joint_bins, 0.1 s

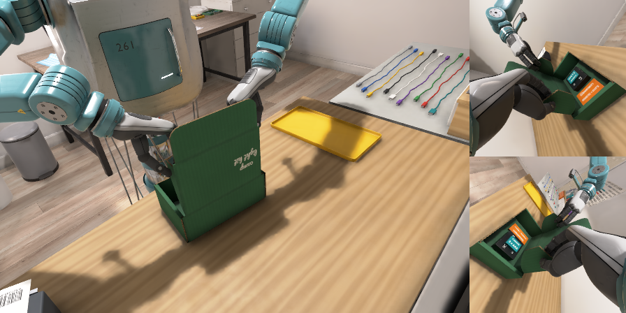R joints 74 45 -74 96 93 -50 -51, 526 -123 173, 31 8 -95, 3 100 9, 5, tips 16 41 121, 21 56 122, 5 66 124. L joints 100 37 -111 96 105 -28 -42, 524 68 173, 31 -7 -95, -5 99 -9, 4, tips 16 -41 121, 21 -56 122, 4 -65 123. Torso joints 349. Base. Camera 989 -256 537, -69 41 -60, 56 82 -8

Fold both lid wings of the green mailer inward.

129 127 128 127 128 128 129 0 128 130 127 127 125 127 128 125 127 132 125 123 128 131 132 128 0 128 126 128 128 131 128 128 131 128 128 128 128 128
